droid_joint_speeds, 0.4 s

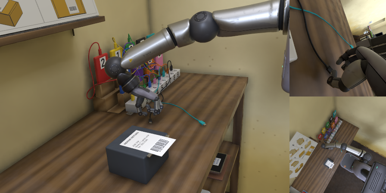R joints 87 0 53 37 128 103 1, 505 -53 18, -6 11 -99, -89 -46 1, 8, tips 15 24 90, 15 54 92, 5 37 62, -8 34 55. Torso joints 757. Base. Camera 124 653 419, 45 -81 -38, -88 -46 -8

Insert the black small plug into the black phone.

[-0.07, -0.03, 0.00, -0.09, 0.01, -0.02, 0.02, 0.89, 0.000, 0.000, 0.000, 0.000, 0.000, 0.000, 0.000, 0.000, 0.000, 0.000, 0.000, 0.000, 0.000, 0.000, 0.000, 0.000]
